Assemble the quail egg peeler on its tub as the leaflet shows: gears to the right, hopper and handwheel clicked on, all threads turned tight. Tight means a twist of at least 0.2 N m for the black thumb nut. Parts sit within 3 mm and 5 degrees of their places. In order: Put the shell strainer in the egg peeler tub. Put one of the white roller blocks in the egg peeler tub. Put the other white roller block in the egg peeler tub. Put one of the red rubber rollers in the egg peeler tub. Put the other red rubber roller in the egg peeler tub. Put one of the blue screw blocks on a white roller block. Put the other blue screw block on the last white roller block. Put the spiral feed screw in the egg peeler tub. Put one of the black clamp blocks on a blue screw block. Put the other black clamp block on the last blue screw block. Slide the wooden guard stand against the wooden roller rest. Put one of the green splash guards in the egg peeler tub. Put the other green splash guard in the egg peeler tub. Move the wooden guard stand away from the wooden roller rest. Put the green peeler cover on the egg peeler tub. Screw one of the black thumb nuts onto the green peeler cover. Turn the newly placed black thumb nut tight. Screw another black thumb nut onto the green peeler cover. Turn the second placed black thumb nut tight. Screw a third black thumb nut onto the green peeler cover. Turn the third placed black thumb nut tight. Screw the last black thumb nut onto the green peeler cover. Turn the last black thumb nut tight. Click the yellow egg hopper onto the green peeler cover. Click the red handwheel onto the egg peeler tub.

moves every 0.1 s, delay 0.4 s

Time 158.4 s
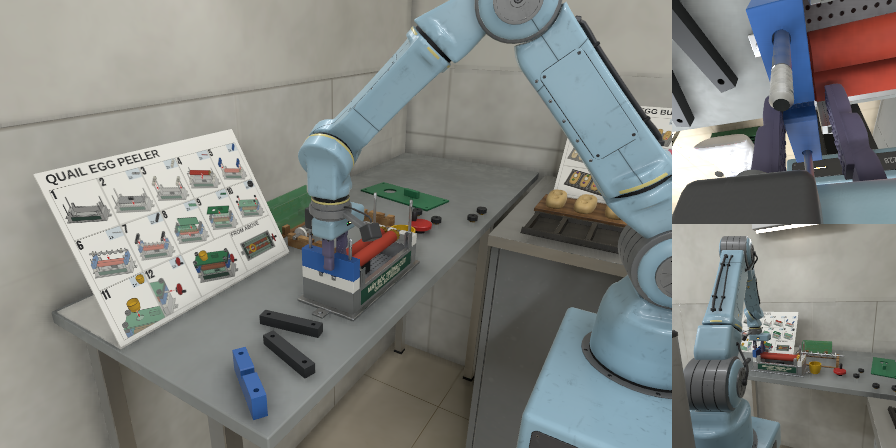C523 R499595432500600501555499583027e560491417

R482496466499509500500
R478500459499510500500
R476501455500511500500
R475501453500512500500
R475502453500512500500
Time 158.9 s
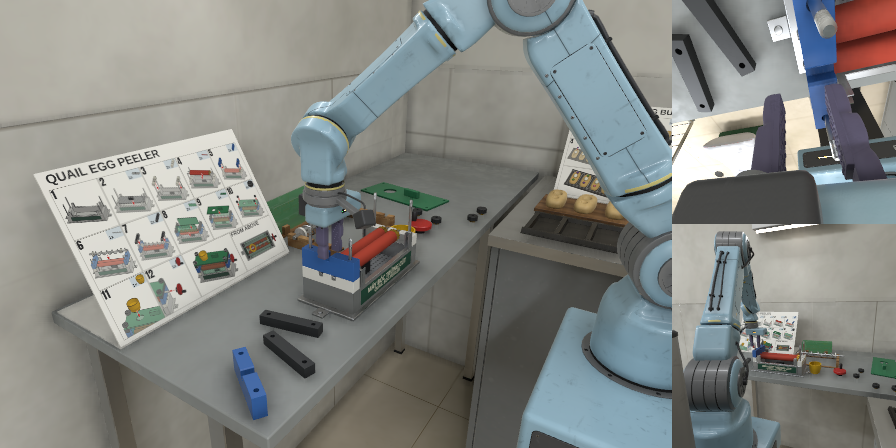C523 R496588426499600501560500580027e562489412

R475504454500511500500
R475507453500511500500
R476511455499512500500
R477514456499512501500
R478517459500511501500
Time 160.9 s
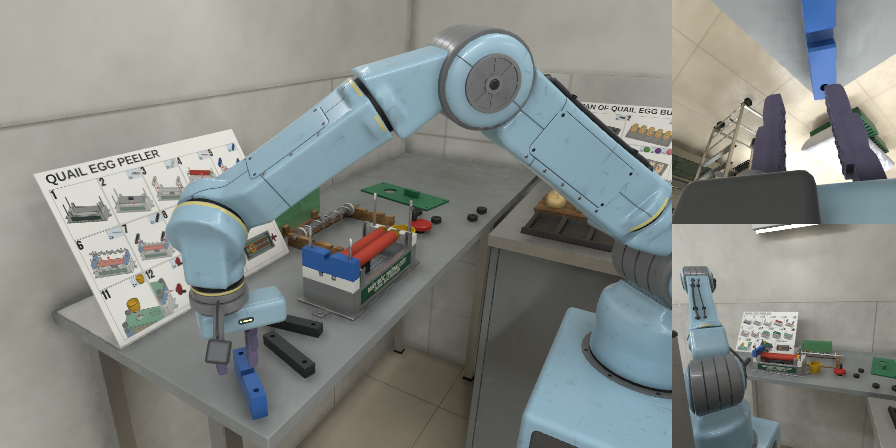C523 R468601371500600500591500541027e539510381

R500513501
R501507500
R502503501
hold
hold
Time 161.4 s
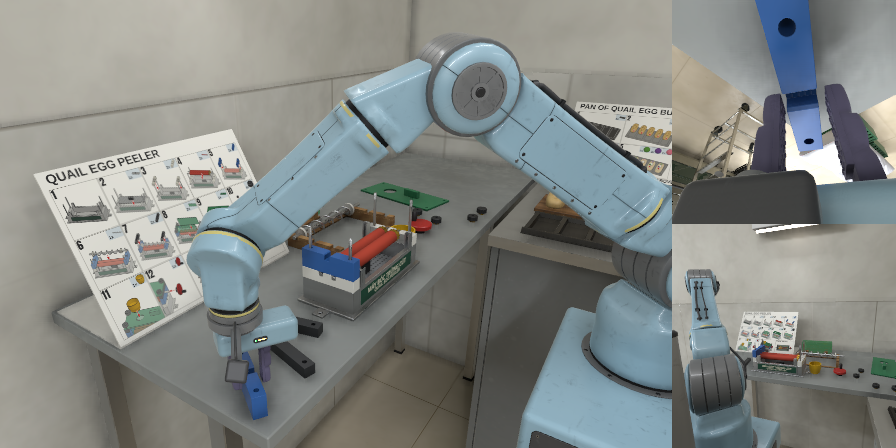C523 R471612376500600500591500541027e537513383

R500500500500500500473
hold
hold
hold
hold
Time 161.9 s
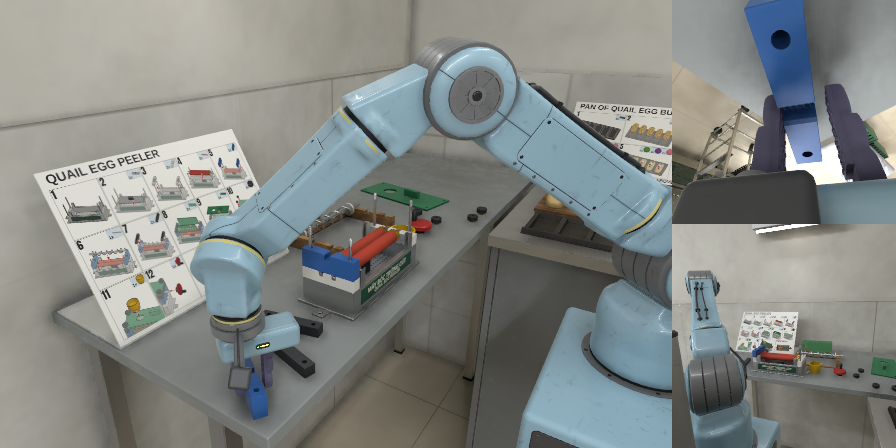C523 R471614376500600500591500541027e537513384

hold
hold
hold
R500490500
R501479501
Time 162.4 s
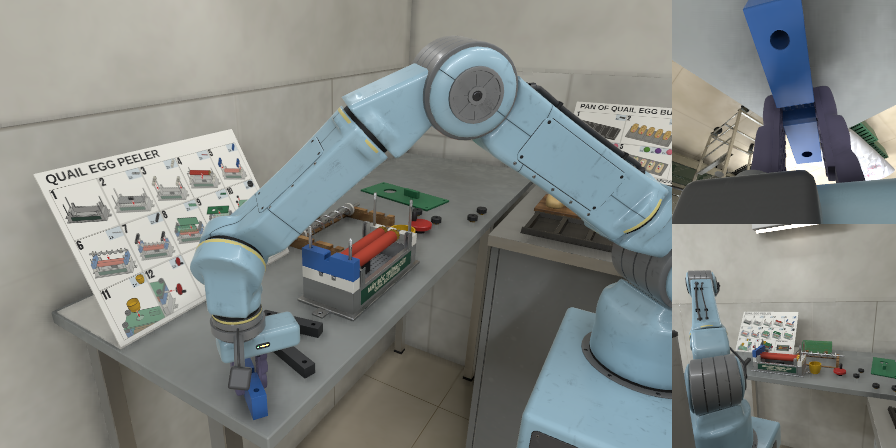C523 R471614376500600500591500541019e537513384

R504470507500499500500
R509466514500498500500
R514463524500495500500
R519461531500494499500
R521461535500493499500
R522462536500493500500
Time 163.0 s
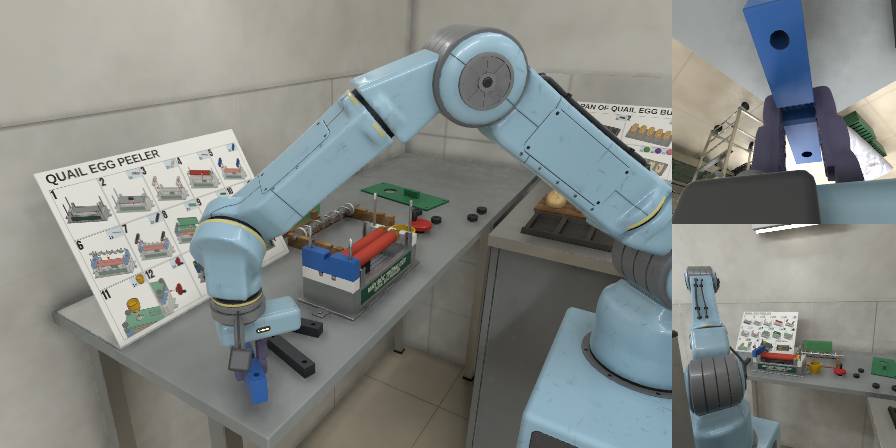C523 R472606378500600500591500542019e540509385

R523465537500493500500
R524467540500493499500
R525473542501493499500
R526478544501493500500
R527484545500493500500
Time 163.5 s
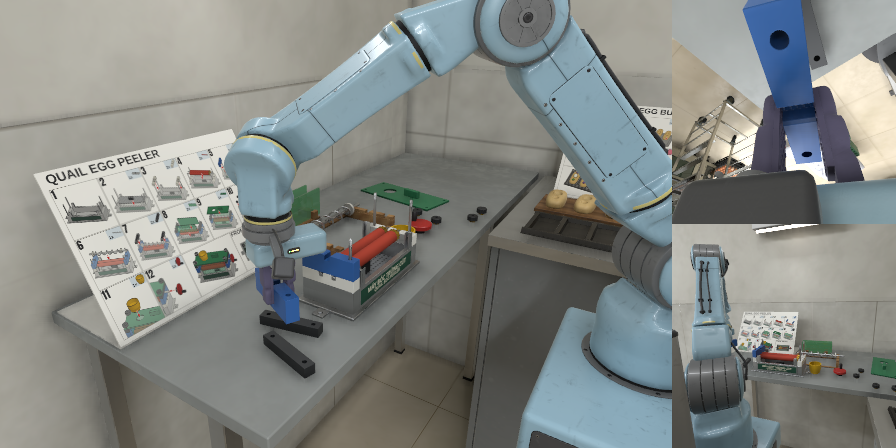C523 R481586394500600500586501552019e553494395

R528489548500493500500
R529495548500493499500
R529498548500493499500
R528500548500493500500
R529501548501494500500
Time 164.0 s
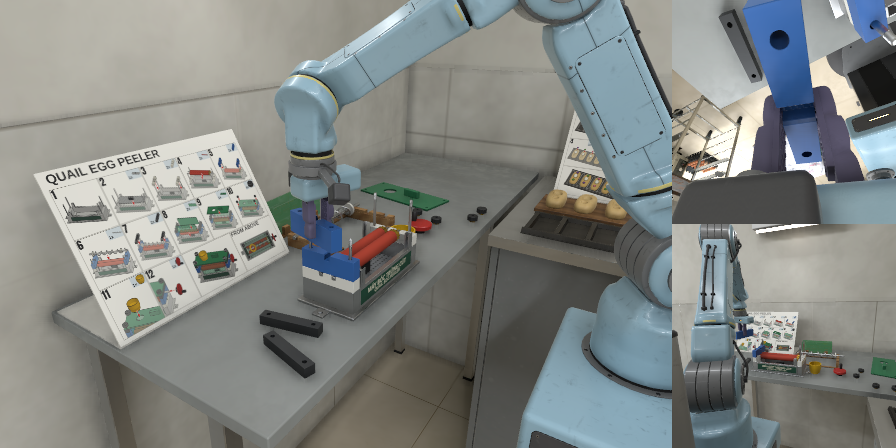C523 R495572417500600500578500563019e568484405

R529502548501494500500
R528503548500493500500
R529504549500493500500
R528505548500494500500
R527505545500494500500
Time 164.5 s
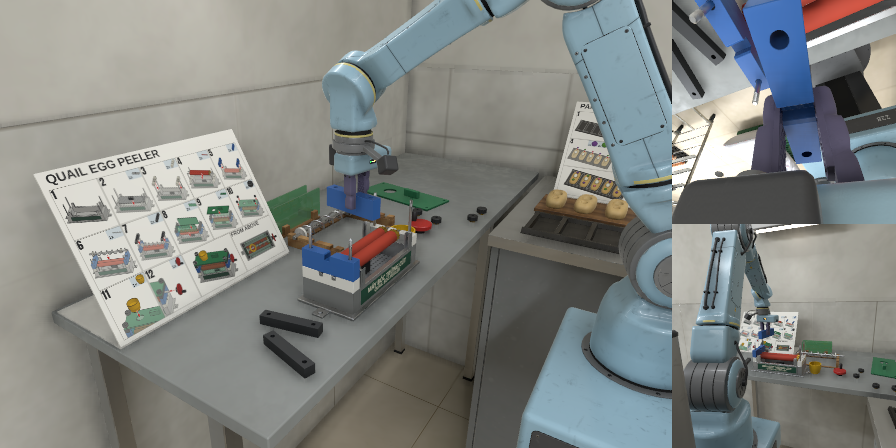C523 R510571444500600500569500572019e577481415

R524504541501494499500
R518503530501496499500
R512502519500498500500
R506501510
hold
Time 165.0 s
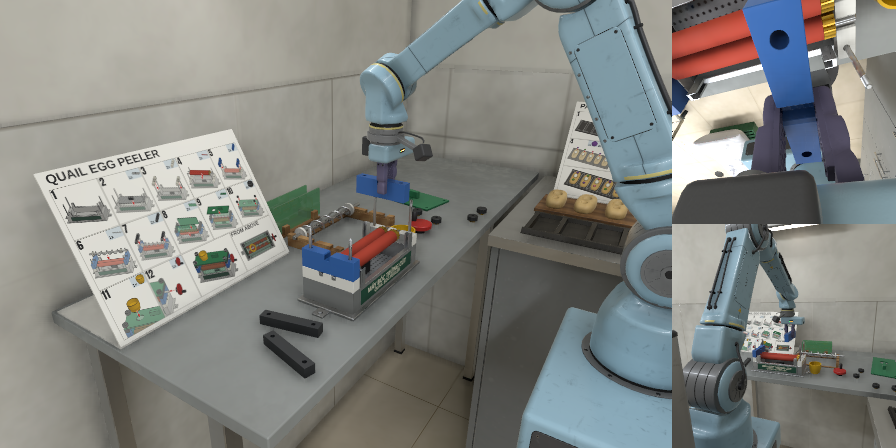C523 R525573470500600499559501581019e581481425

hold
hold
hold
R500505500
R500510500
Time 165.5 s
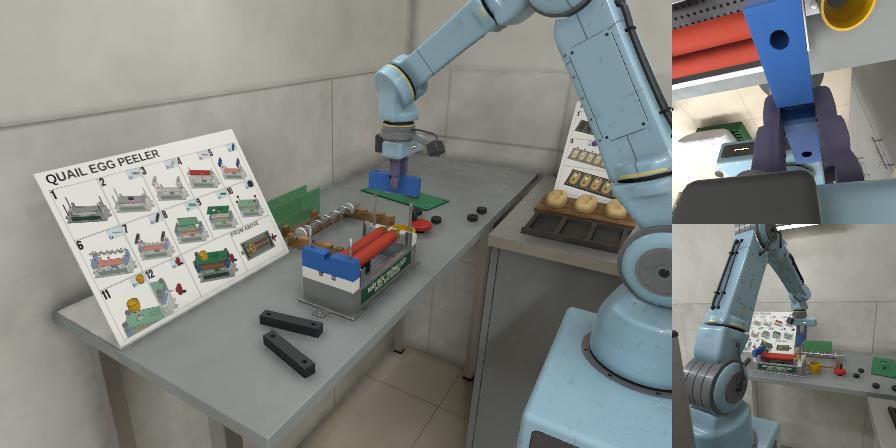C523 R531574480500600499556501583019e582483430

R500511500
R500508500
R500505500501500500500
hold
R500500499500500500500
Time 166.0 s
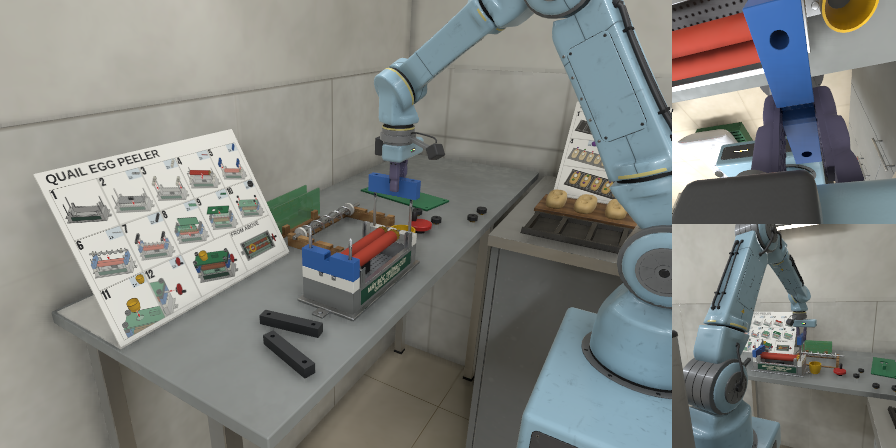C523 R531576480500600499556500583019e581483431

hold
R500501499
R500508499
R500517499
R500523499
R500525499
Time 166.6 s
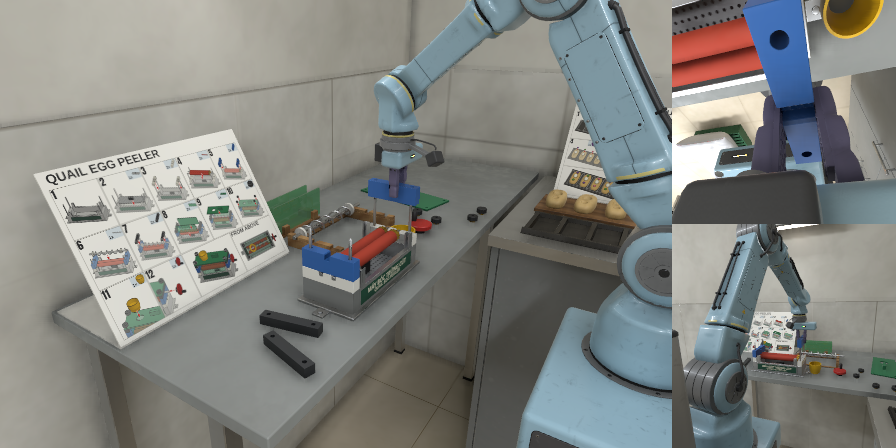C523 R531579480500600500556500583019e580484431

R500525499
R500524499
R500518499
R500511499
R500505499
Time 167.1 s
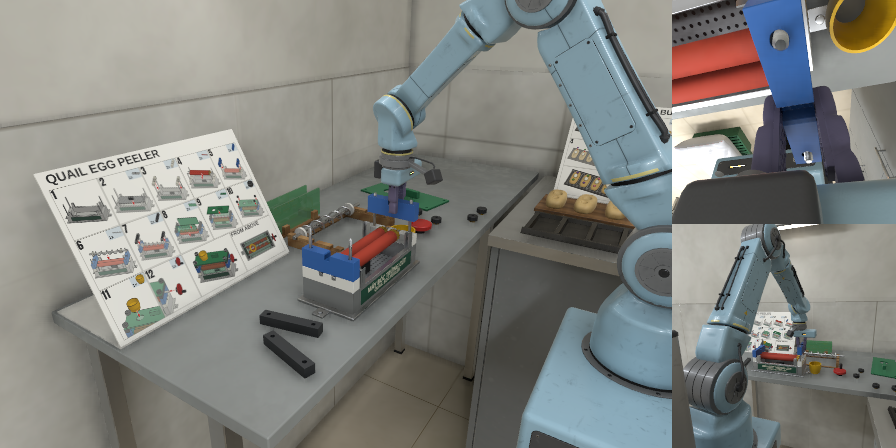C523 R531589480500600500556500583019e577486434

R500502499
hold
hold
R500500500
hold
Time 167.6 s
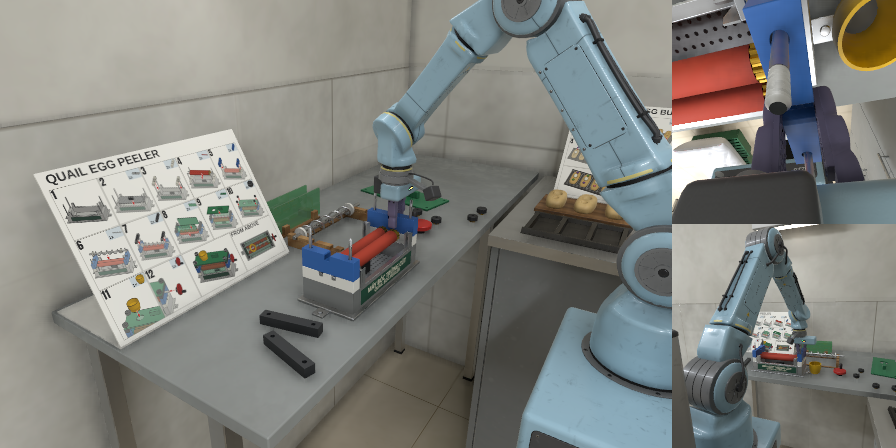C523 R531596480500600500556500583019e574489437

hold
hold
R500500500500500500510
R500500500500500500508
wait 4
R499493498
R498485498500501500500
R495475502500506500500
R490468510500512500500
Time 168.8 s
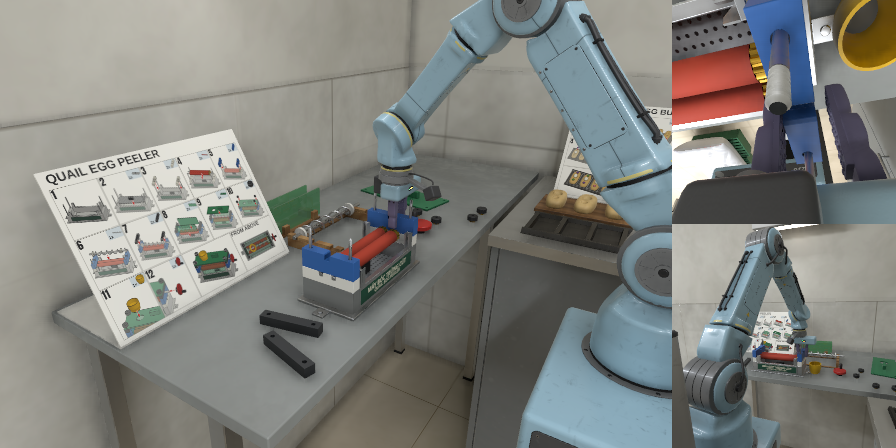C523 R531596480500600500556500583027e574489437

R481463517500521500500
R475463523500528500514
R470469528500532500500
R467477531499533500500
R464489534499533500500
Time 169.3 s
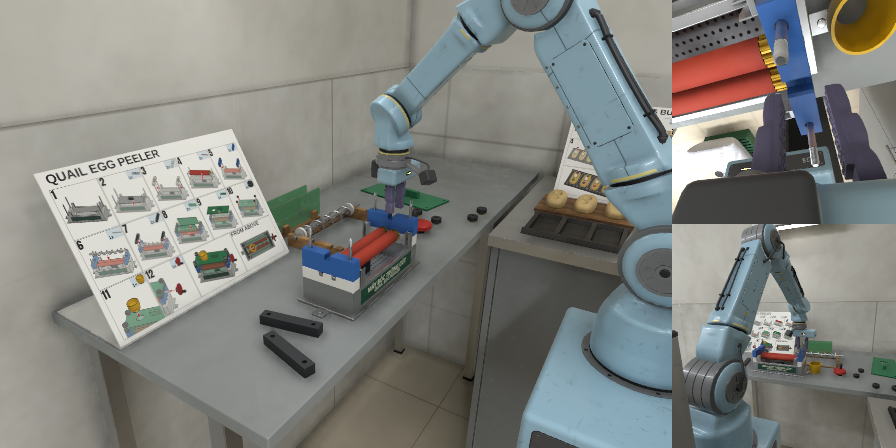C523 R529586481500600500563500578027e576487434

R463500535500532500500
R465513532500532501500
R469525529500533501500
R474537526500533500500
R477544522500532500500
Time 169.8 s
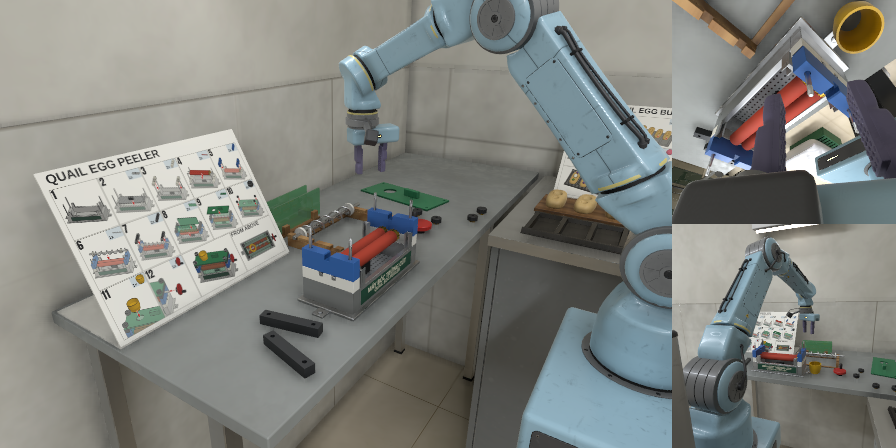C523 R512571496500600500595500530041e565496438

R481542518501529501500
R485536515501524501500
R489527511500518501500
R493518508500511500500
R497508504500505500500
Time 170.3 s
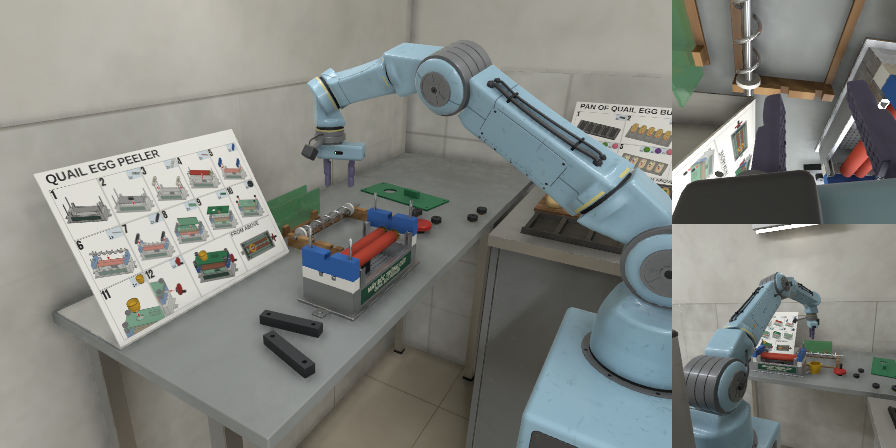C523 R496585511501600499595499470041e548520450

hold
hold
R499505505
R497512511
R496519516500501500500
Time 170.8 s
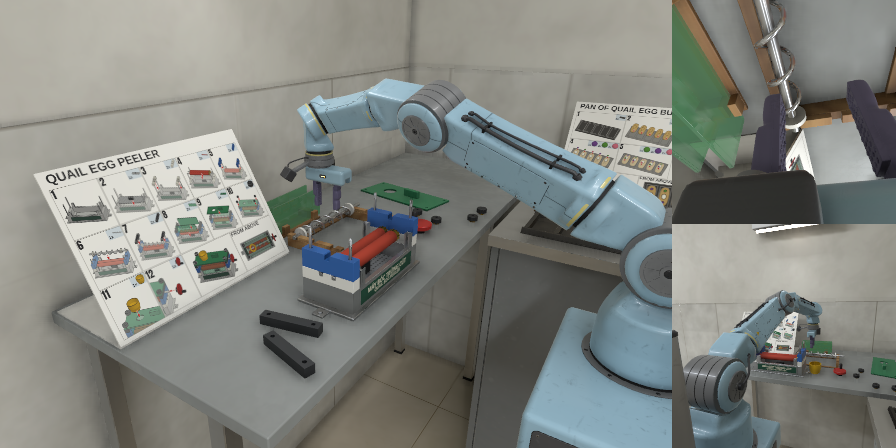C523 R491598516500600500583500444041e544534455

R496522515
R498521511
R499519507
R499516503
R500513501
